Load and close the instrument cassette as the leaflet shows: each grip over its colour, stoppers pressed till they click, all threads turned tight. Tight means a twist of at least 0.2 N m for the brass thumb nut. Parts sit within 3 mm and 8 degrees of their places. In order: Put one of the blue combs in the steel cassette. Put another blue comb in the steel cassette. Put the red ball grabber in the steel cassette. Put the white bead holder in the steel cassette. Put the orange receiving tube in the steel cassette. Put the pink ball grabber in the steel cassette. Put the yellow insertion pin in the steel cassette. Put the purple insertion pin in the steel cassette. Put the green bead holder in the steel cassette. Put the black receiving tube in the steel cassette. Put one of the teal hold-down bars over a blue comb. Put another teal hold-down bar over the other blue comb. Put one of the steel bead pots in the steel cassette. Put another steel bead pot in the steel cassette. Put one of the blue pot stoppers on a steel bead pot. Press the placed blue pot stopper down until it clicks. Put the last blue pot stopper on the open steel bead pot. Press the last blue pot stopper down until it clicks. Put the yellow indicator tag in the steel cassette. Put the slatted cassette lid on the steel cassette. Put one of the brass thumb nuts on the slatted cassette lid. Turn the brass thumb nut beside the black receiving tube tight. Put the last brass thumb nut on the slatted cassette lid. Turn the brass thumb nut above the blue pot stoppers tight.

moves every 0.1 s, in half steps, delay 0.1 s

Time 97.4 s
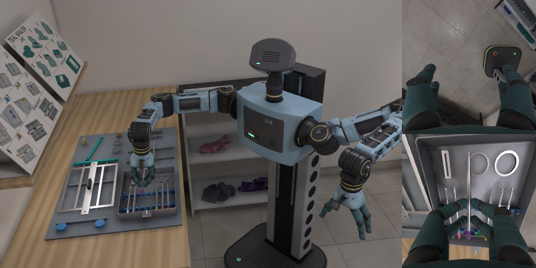C531 R429726537490599500599510509002t519491631i519510631m481509631r481490631e448683612 L596716468500600500432500574112t519566631i519434631m481434631r481566631e653652519

R487522429498500504500
R493514461
R496508483498500504500
R498502497
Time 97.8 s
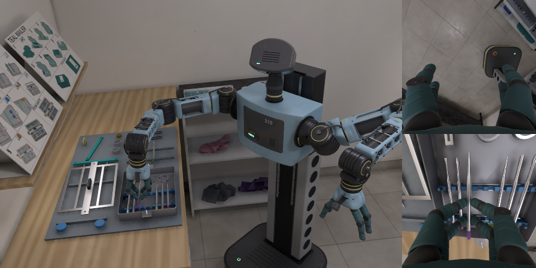C531 R428729528489599499599511509002t519491631i519510631m481509631r481490631e450684603 L596716468500600500432499574112t519566631i519434631m481434631r481566631e654652519

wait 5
R501498504
hold
hold
hold
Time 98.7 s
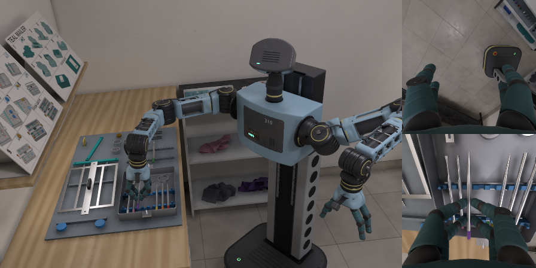C531 R428729528488599499599512509002t519491631i519510631m481509631r481490631e450684603 L596716468500600501432499574112t519566631i519434631m481434631r481566631e654652519

R499506503
R499516503
R498524504
R499528503
R499526503
